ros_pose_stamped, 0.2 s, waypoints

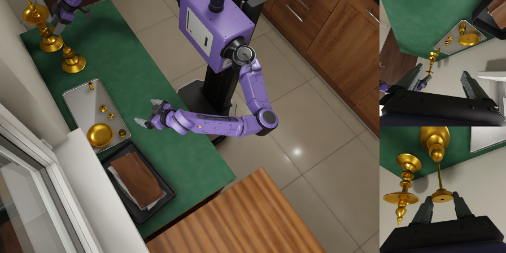R 660 -353 273, 62 -15 -77, 23 97 0, 49. L 534 215 259, 29 -76 -58, 93 36 0, 93. Base. Camera 752 721 1335, -28 -30 -91, -83 56 7
right_pose: {position: {x: 0.6596, y: -0.3526, z: 0.2729}, orientation: {x: 0.110, y: 0.934, z: -0.039, w: 0.338}}
right_gripper: {position: 0.0494}
left_pose: {position: {x: 0.5342, y: 0.2146, z: 0.2588}, orientation: {x: 0.502, y: 0.733, z: -0.261, w: 0.377}}
left_gripper: {position: 0.0933}
base: {forward: 0.0000, left: 0.0000, turn_left: 0.000}

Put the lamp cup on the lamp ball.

right_pose: {position: {x: 0.6598, y: -0.3526, z: 0.2677}, orientation: {x: 0.110, y: 0.934, z: -0.039, w: 0.339}}
right_gripper: {position: 0.0394}
left_pose: {position: {x: 0.5339, y: 0.2148, z: 0.2589}, orientation: {x: 0.502, y: 0.733, z: -0.261, w: 0.378}}
base: {forward: 0.0001, left: 0.0000, turn_left: 0.000}
